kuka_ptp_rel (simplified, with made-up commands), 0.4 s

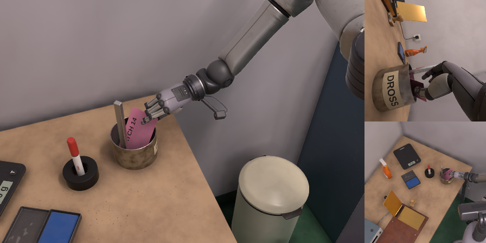R joints 76 120 54 107 -109 37 -22, 318 -504 861, 64 -36 -68, 77 31 56, 14, tips 13 21 104, 13 58 105, 5 37 62, -8 34 55. Torso joints 767. Camera 615 81 1525, -39 -58 -72, -83 55 0

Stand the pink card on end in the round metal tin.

PTP_REL {A1 -0.07, A2 0.01, A3 0.04, A4 -0.06, A5 -0.08, A6 0.05, A7 0.12}
GRIP(13.6)
